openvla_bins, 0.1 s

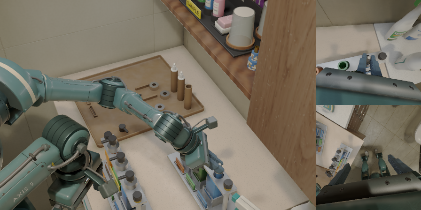R -148 207 829, 2 74 68, -39 63 -67, 110. L 168 169 1153, 68 53 50, 1 68 -73, 12. Base. Camera 1063, -2 -74 -67

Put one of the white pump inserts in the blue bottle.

128 128 128 128 128 128 255 128 129 128 128 128 128 20 128 128 128
